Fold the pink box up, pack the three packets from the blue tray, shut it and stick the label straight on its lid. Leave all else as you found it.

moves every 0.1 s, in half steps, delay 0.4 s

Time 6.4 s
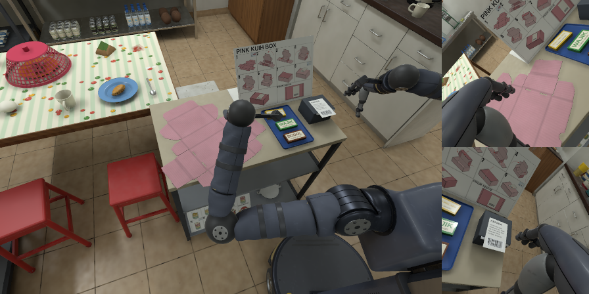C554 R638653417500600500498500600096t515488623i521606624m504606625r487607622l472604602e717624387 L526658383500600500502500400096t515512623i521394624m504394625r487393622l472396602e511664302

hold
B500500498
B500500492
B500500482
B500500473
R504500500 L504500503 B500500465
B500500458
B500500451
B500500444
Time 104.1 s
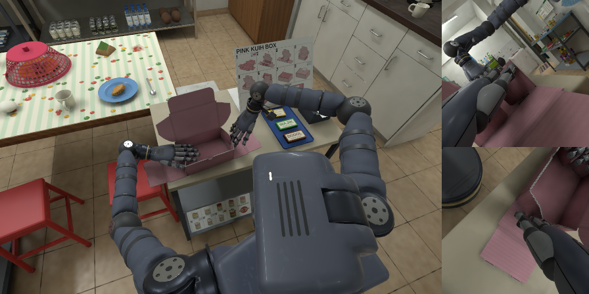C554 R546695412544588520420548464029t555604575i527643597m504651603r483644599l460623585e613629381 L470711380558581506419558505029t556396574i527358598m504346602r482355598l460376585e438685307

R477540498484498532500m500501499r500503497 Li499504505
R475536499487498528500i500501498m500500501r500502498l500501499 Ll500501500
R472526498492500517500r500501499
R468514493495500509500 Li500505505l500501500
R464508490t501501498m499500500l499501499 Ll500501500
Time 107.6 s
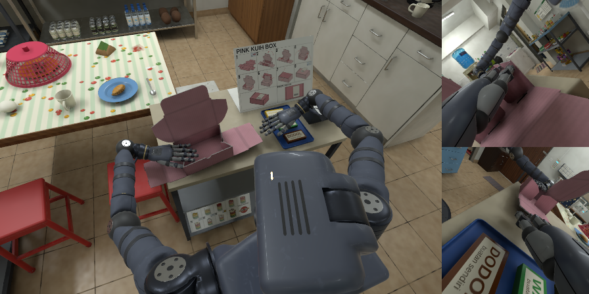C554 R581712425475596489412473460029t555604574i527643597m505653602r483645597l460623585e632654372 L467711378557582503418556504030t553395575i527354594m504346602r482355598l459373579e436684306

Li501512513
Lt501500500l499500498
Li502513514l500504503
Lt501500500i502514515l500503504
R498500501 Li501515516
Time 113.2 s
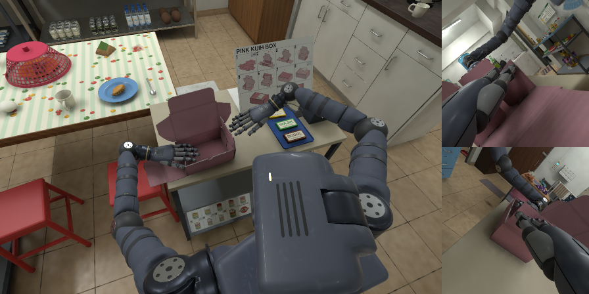C554 R544688408476596489412474460029t555604574i526641600m504654601r483645597l460623585e632644373 L471711379561579505421561506029t556396575i527358598m504346602r482355598l460378585e439686307

Li500502503l500503504
Rm500499501 Lt499499500i500501502l500502503
Lt498499500l500502502
hold
Rm500501498 Lt499499499i501502502l500502503
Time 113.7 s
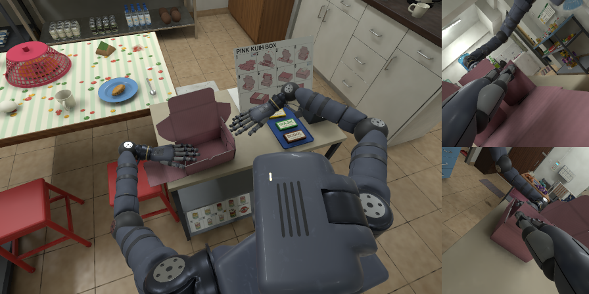C554 R545689408476596489412474460029t555604574i526641600m505655601r483645597l460623585e632644373 L471711380561579505421561506030t556397575i527357597m504346602r482355598l461378586e439686308

R494506507m500501499
R479512503m500500499 Li501503503
R462520500500498500500m499499501 Li500504505l500504505
R455526494m499498501 Ll500505506
R457530489 Lt498499500l500506506
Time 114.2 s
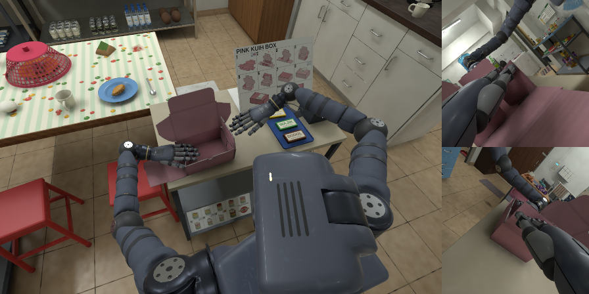C554 R544689408476596489412473460029t555604574i526641600m505654601r483645597l460623585e632644373 L471711380561579505421561506031t555396575i527355595m504346602r482355598l460376584e439686308

R462536489498500501500m499498502
R465542492495500504500m499499501
R471546494495500509500m499500500e487524501 Lt499500500i500504504l500501501
R479542497494500512500m499500501
R499510507494500510500m499500501 Li500504505
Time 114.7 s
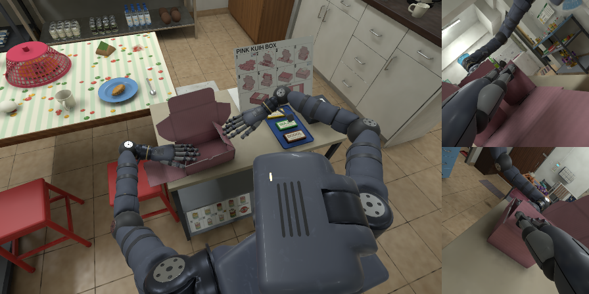C554 R537693406475596489413473459029t555604574i526641600m505654600r483645597l460623585e628647375 L471711380561579505421560506030t556396574i527355596m504346602r482355598l460377586e439686308

R519480517494500510500m500499502
R544464532493500514500i501502497m500497503 Lt498499500
R563464541490500520500e527516483 Lt497499500
R570474545485498525500i501502497m500497503e513536485 Lt498499500l501502503
R566488542484494527500m500500501e496542491 Li501506506
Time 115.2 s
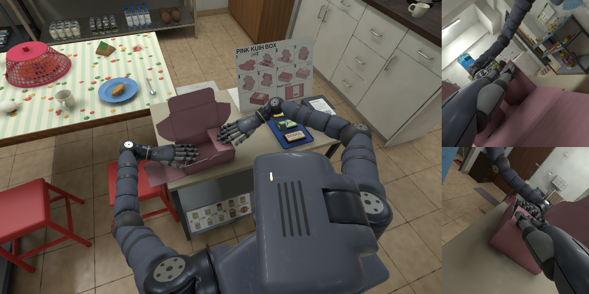C554 R532699404465592484416462461030t555604574i526642599m504655600r483645597l460623585e626653375 L471711380561579505421561506030t556396574i526356596m504346602r482355598l460377585e439686308

R555498538485492525500m500501499e478540499
R543502531486490522500e465534505
R529506524489490519500m500501498e463522506
R517506518493494512500e470516507 Li501504504
R507506510495496504500 Ll500504505
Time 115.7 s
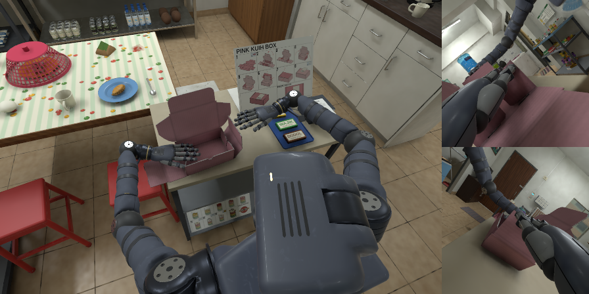C554 R547691412448582475427442464028t555604574i527641600m504652604r483645597l460623585e629659372 L471711380561579505421561506030t555396574i526356596m504346602r482355598l460376584e439686308

hold
R496504506
Ll500504504
Ri499500500
Rt511492505i499495505m500498503r500499501 Ll500504504
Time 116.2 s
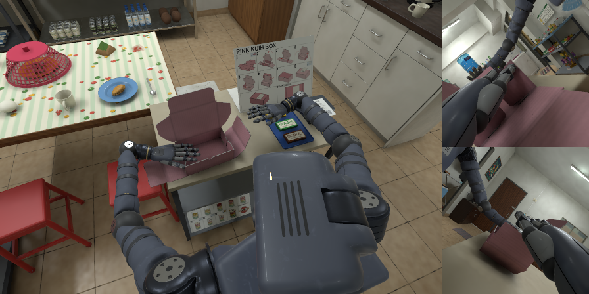C554 R555690416438571465439429465028t555604574i527641600m504653602r483645597l460623585e622665373 L471711380561579505421561506028t556396574i527359599m504346602r482355598l460376584e439686308

Rt523467521i497485513m500487512r501494506l501498502 Li500502503l500504504
Rt514438539i496479516m500476518r502487512l504494507 Ll500504505
Rt480415545i496473516m500462519r504473520l508488513 Lt497500501l500504505
Rt441413530m500466512r504473518l510486513 Li500502503
Rt449442513r503477511 Ll500503504
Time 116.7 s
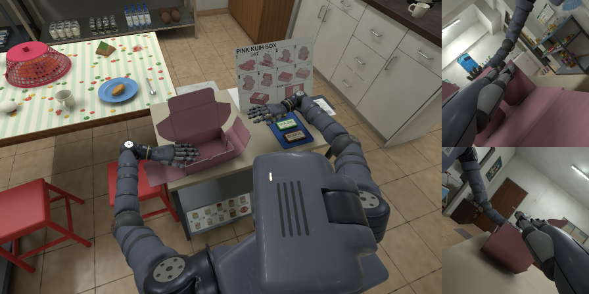C554 R555690416439571465439429464028t558603575i526639603m504653602r483645597l460623585e622665373 L471711380561579505421561506029t556396574i527359598m504346602r482355598l460377585e439686308

Rt466470499r501487505l504494505
Rt488489497r500493502l502497502 Lt497499500i501503503l501503503
R495504504t493504500i500496501m500495500r500493501l501495503 Li501504504l501505505
R488508497501502497500t497515501i500488501m500487500r500487500l502490505 L501544497486498502500i501503503
R481514491504502494500t498515501i500488501 L502544499488498503500i500503503l500503503
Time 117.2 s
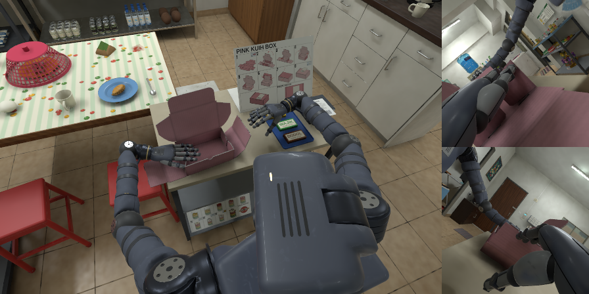C554 R555690416439571465439429464095t529498626i521607624m504609625r487614620l470608600e622665373 L471711380561579505421561506031t556396575i527356596m504346602r482355598l460378586e439686308

R481518491503502492500t499512500i500488500m500488500r500489500e509514491 L503544501490498502500
R478520495t500510500i500488500m500488500r500488500l500493503e499518494 Lt497499501i501503505
R471518494501500497500t500505500i500488500m500488500r500488500l500487503e496514495 L502542499487498501500i501503504l500501502
R465514492t500506500i500495500m500495500r500495500 Li501504506
R460510490498500501500i500497500m500495500r500495500 Lt499500501i501505507
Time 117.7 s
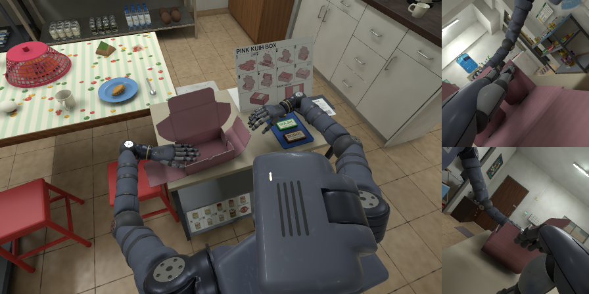C554 R552692414441573467436432463076t515503625i521594625m504595625r487596621l472597606e624667372 L471711380560580506420559507030t555396574i526356596m504346602r482355598l460379587e439686308

R456506486497500504500t500507500i500497500m500499500r500497500 Li501506507l500502502
R450504484496500506500t500501500i500498500m500497500 Li502506508l501503503
R446502484494500507500t501507499i500495500m500498500 Lt497500501
R444500484494500507500t500498500i500501500m500499500e480526494 Lt498500501i502508510
R446500484495500509500i500501500 Lt499500500
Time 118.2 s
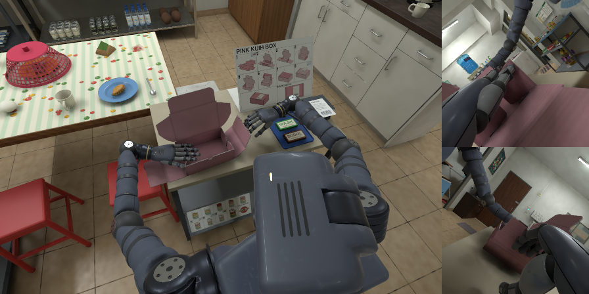C554 R545694411442574467435433463056t515512625i521582625m504584625r487584622l473583609e622669371 L471711380560580507420560508031t555396574i526353592m504346602r482355598l460377585e439686308

R448500483494500510500 Li502508510
R448502484492500511500 Lt499500500i502509510l499502502
R454500486494500510500 Li501509511
R457502489495500509500 Lt498499500i501509510
R463504491m499510504e480518494 Li501509509
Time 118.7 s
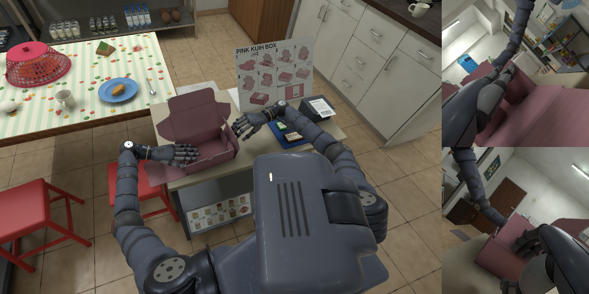C554 R530693404436568464441427466051t515514625i521580625m504580625r488581622l472583609e617676370 L471711380561579506421560507032t555396575i527352592m504346602r482355598l461378586e439686308

R468508493m499511504e481516493 Li501511511l499501501
R482508500 Lt499500500i501510509
hold
L502542499488500503500
Rm500499500 Li502506506
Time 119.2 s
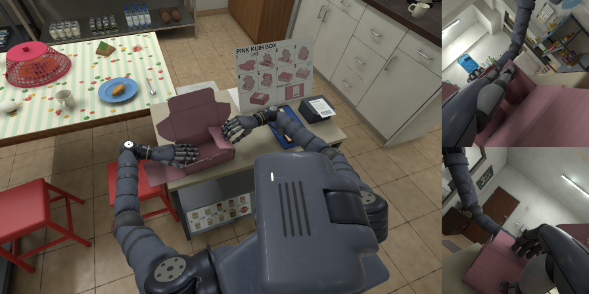C554 R520692400431562462447421469053t515513625i521581625m504581625r488581622l472583609e612681368 L471711380561579507420560507029t555396574i527357597m504346602r482355598l460378585e439686308

Lt500500501i502505506
R495506504500500496500t500505500m500500499r500496500l500496500
R493508503507502486500m500499499r500495500l500495500 Lt499500501l500502503
R489512501512502474500r500495500l500495500
R487514500516500468500t500504500r500499500l500495500 Lt500500501l501503504
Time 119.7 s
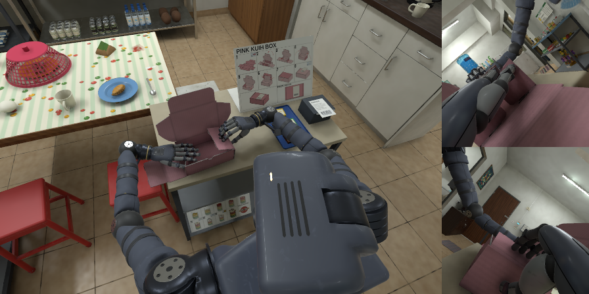C554 R519692399431562461447421469055t515513625i521581625m504585626r488581622l472583609e611681368 L471711380560580507420560508028t555396574i526360599m504346602r482355598l460377584e439685308

R487516500517498465500t500504500l500495500
R487516500517500465500t500500499l500502500
R489518501517500465500t500505499i500495500m500498500r500499500 Lt499500500i501506508l500503504
R489520501517500465500 Lt500500501
R490520502518500467500t500506500m500498500l500501500e493464519 Ll500503504
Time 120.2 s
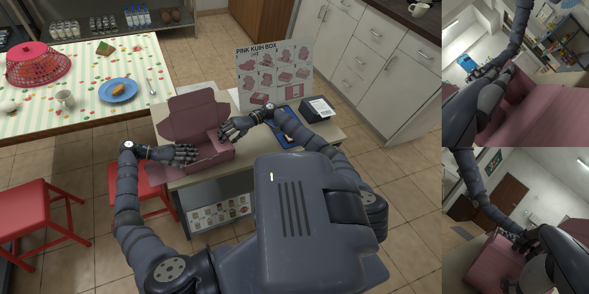C554 R518693399444577469433436462049t515518625i521581625m504584626r487577622l472576609e613675371 L471711380560580506420560508029t556396575i527358598m504346602r482355598l460377584e439685308

R493522503518500467500e492464517 Lt499500500i501509510l500502503
R494524505516500468500r500499500e489468514 Lt501500499
R493524503515500471500t500504499i500494499m500497499l500499500 Lt499499499i500510511
R495524504515500471500m500496499l500497500 Li500511512
R498522505514500473500r500499500l500496500 Li500511512l500503503
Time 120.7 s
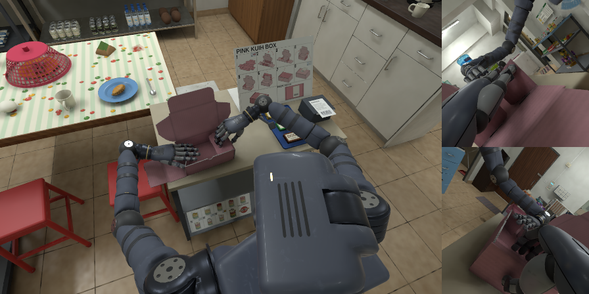C554 R517697398470594484418466454043t515523624i521579625m504582626r487577622l472579609e612666376 L471711380561579506421560507032t556397575i528354593m504346602r482355598l460377586e439685308

R500520509510500480500 Li500512513l500502502
R502514510503500492500t500503499i500497500m500499500 Li500512512
R503508512495500504500i500497500r500499500 Li500512512
R505506511492500511500i500496500m500499500l500499500
R503504512494500510500t500502500r500499500 Li501511511l499500499
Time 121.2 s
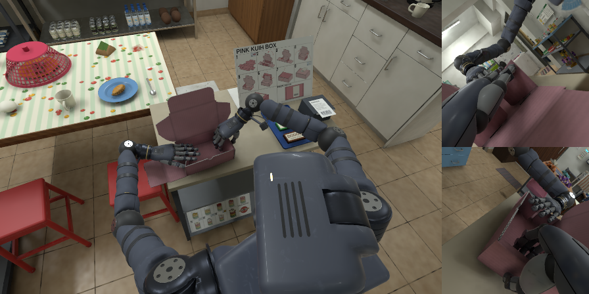C554 R518701399495600498413495451035t515527623i521575624m504578625r488576622l472576609e608660379 L471711380561579506421561507031t556396574i527354594m504346602r482355598l461379587e439685309

Rt500503500i500495500m500499500r500499500 Li501512511l499500499
Rt500504500i499494500m500498500r500499500 Li501511510l499500498
R496506506t500505499i499493499m500498500r500499500l500499500 L496506506500500500500i501511510l499499498
Rt500505499i499492499m500497500r500498500l500498500 Li501509508l499499497
Rt500506499i500492499m500497500l500497500 Li500507505l499497496
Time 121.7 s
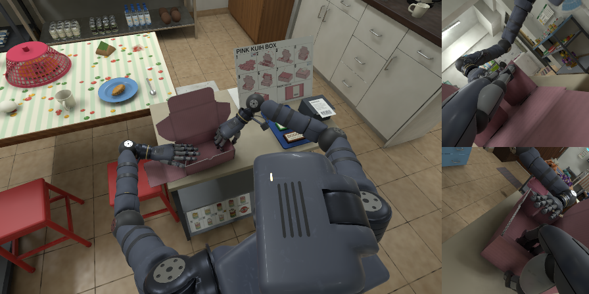C554 R519702399491599495413490451033t515529622i521576625m504577625r488575622l472574609e610662378 L471710380561579506421561507030t556396574i527355595m504346602r482355598l461379588e439685309

Rt500507498i500493499m500497500r500498500 Li501504502l500497496
Rt500508498i500493499m500497500r500498500l501498500 Li501503501
Rt501510497i500493499m500496500l501498500 Li500500498
R500498500497500504500t501511497r500498500l500498500 L503520496495498503500i500497496l500497496
R504494498494498510500t501513496i500494499m500496499r500498500l500497500 L506544490487498506500i500496496
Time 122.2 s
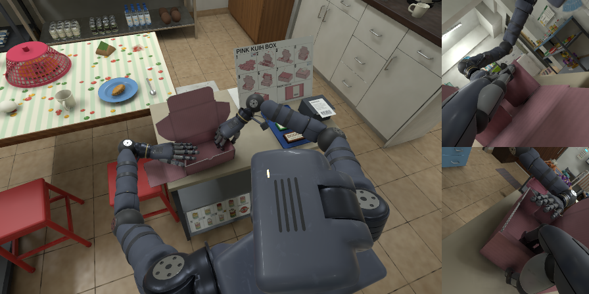C554 R519702400491599494413489452023t516534622i521571625m504574625r488573622l472572609e610662378 L470710381562578506422562508028t555396574i527361602m504346602r482355598l460380589e439685309

R505494497494498512500t501514495i500493498m500497499r500498499 L505554487486498509500i500496496l500497495
Rt502514495i500492498m500496499r500497499l500497500 L504554489t500501501i500497497l500498496
Ri500491498 Li500497498l500499497
R494502501t503513495i499491498m500497500l500498500 Lt501501501i501497498l500499497
Rt503515494i499490497r500499500l500498500 Lt500501501l500499496
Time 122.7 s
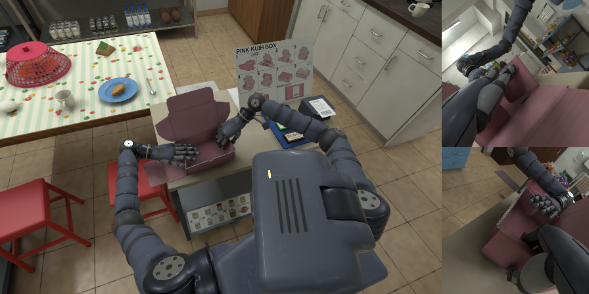C554 R520701400488599493414486452014t515538622i521566625m504569624r488570622l472569609e611663377 L471711381561579506421560507027t555396574i527361600m504346602r482355598l460378586e439685308

Rt503516493m500497499r500499500 Li501502503
Rt503518492i500490497l500498500 Ll500499496
Rt503519492i500490497m500497499r500499500 Lt501501501l501503502
R494500501t503519491i500489497r500499500 Lt502501501i502505506l500502503
Rt503521490i500488496m500497500r500498500l500499500 Ll500503505
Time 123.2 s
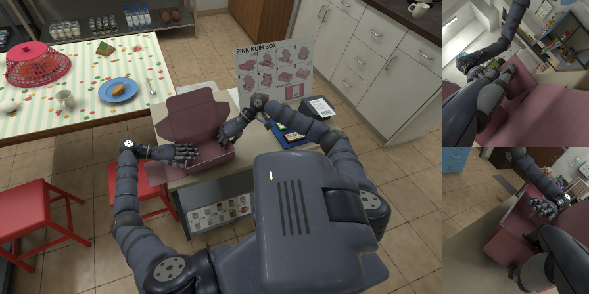C554 R520701400485599492414483452006t515542621i520562624m504564624r488567621l472565609e612664377 L471711381558581508419558507031t556396574i526353592m504346602r482355598l460374581e439686307

Rt503522490i499486496l500498500 Li504508511l499502504
Ri499485495m501495499r500498500 L501522493497500504500t499500501i504509513l500502503
Rt504523488i499484494m501494498r500498500 Lt498499501i505511514l500502503
Rt504525487i499483494m501493498r500498500l501498499 Lt497499501i505512516
R496500500501500497500t505526486i499482493m500493497r500498500 Lt496499500i506513516l500501502
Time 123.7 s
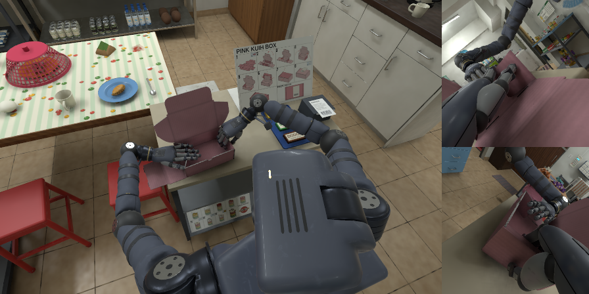C554 R520702400485599491414483451004t515543621i521562625m504562623r488565621l472563609e612664377 L471715380560580503420560504034t558397574i523350587m504346602r482355598l460375581e440686308

R496500500506502493500r500498500 Lt499499500i506513516
R495500498509502487500 L502524495t498499499i507514516l499501502
R495502498509502481500 Lt496498499i507514516l499499500
R493504499511502477500t505527485r500498500l500500501 Li508514517l499500500
R493504499513502476500 Li508515517l500501501
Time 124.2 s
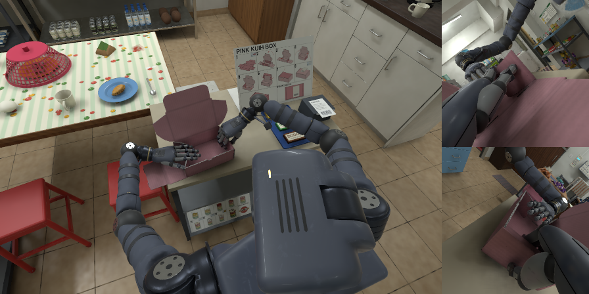C554 R520701400487599492414485451003t515543622i521561625m504561624r488562621l472562609e611663377 L471714380561579502421561503034t557397575i524351589m504346602r482355598l460377584e440686308

R493504499514502478500t505528485i499483494r500498500l500499500 Lt496498499l500501501
R496504500510502480500 Lt496498499i507517519l500501501
R496504500508502483500 Li507518519
R496506502507502488500 Li507520520
Li507522521
